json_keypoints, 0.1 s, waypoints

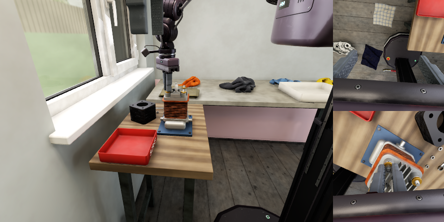R 464 -165 192, 0 0 -100, 57 -82 0, 12. L 434 227 399, 0 0 -100, 0 -100 0, 110. Base. Camera 369 512 383, 14 -91 -40, -99 -14 -2
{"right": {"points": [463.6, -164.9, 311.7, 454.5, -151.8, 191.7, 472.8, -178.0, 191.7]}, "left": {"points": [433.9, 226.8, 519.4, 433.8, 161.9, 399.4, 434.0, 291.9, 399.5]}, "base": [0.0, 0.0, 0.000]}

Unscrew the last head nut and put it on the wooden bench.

{"right": {"points": [463.7, -164.3, 310.8, 453.6, -164.0, 190.8, 473.6, -164.6, 190.8]}, "left": {"points": [433.9, 226.8, 519.2, 434.0, 161.9, 399.1, 434.1, 291.9, 399.2]}}
